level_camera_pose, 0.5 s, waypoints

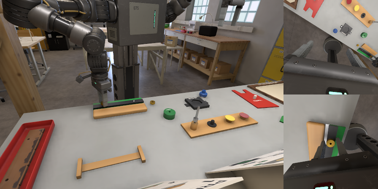R -176 374 589, 0 100 0, -62 0 78, 34. L 408 28 762, 0 100 0, -81 0 -58, 110. Camera 414, 1 49 87, 100 -3 0
R456594397500600500438500578034 L602507441500600500419500442110

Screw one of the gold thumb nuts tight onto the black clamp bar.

R456593397500600500403500524034 L602507441500600500419500441110
